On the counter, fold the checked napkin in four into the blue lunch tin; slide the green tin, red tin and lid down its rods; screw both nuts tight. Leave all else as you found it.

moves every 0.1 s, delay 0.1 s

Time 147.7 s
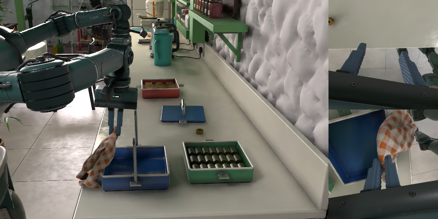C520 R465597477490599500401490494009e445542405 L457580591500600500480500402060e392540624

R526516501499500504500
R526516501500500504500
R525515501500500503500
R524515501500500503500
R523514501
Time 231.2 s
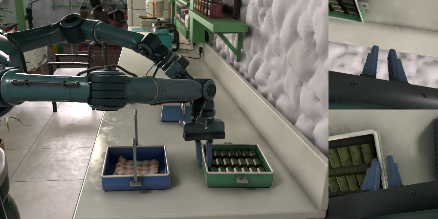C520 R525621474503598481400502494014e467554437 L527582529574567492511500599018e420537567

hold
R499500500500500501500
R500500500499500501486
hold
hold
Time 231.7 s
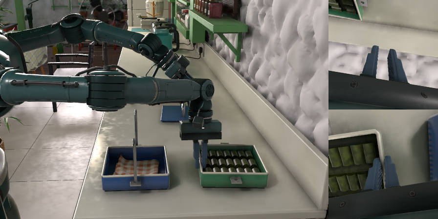C520 R523621474501598480400500494006e467553436 L527582529574567492511500599018e420537567

hold
hold
hold
R500500501500492500500 L499517507
R501500501500485500500 L499535513
R502500501501482500500 L499545515
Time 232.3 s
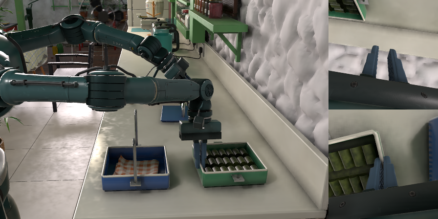C520 R523621474502598480401500487004e467553436 L527587531574567492511500599018e420538568

R503500501501482500500 L499544512499499500500
R504500502500482500500 L499544508
R504500503500482500500 L499542504
R505500503500483500500 L500526501
R506500503500483501500 L500509501
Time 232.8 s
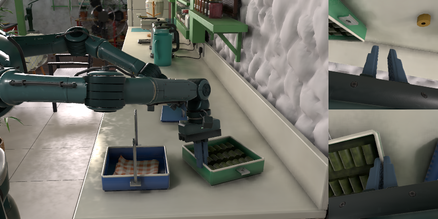C520 R525621475509598482410500457004e466553434 L527609536574567493509501600018e421549570

R506500504500482501500 L500500500
R506500506500482500500
R506500507500482500500
R507500507500482501500
R507500508500482501500
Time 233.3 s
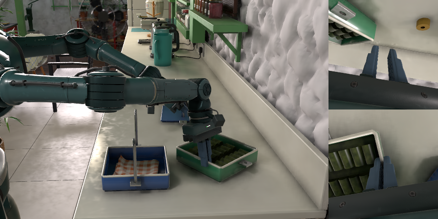C520 R528621477514598486428500431004e466553434 L527610536574567493509501600018e421550570

R507500509500483501500
R508500509500483500500
R508500510500482500500
R508500511500482501500
R508500512500482501500
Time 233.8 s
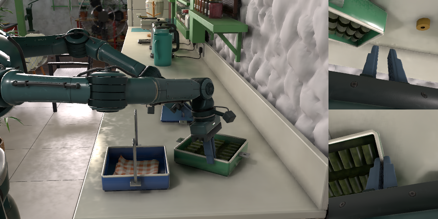C520 R533621482518598491453500412004e467554437 L527610536574567493509501600018e421550570

R508500514500482501500
R508500514500482500500
R508500515500482500500
R508500513500484500500
R505500510500490500500
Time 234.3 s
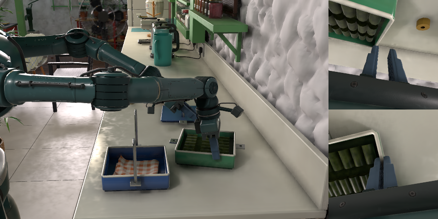C520 R537621489519598498483501401004e468556444 L527610535574567493509501600018e421550570

R502500504500496500500
hold
hold
L499508500
L499516500e499513502
Re500497500 L499519500
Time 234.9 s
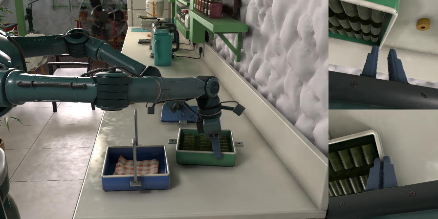C520 R538621491520598499489501401004e468557446 L527611536574567493509501600018e422550570

L500516501
L500514500
L500514500
L500508500
hold
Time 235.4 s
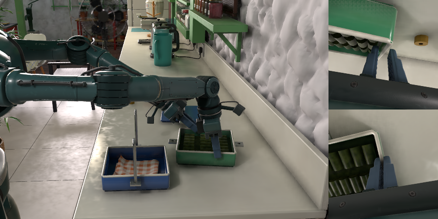C520 R538621491520598499489501401004e468556446 L526620536574567493509500600018e422557569

hold
L500500500500500500482
hold
hold
hold
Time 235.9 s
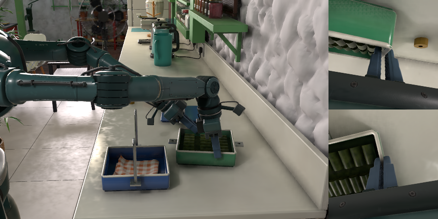C520 R538621491520598499489501401004e468556446 L526620536574567493509501600004e422557569

hold
hold
R500490500 L500489500
R500478500 L500477500
R500463501 L500463501
R499455500 L499456501
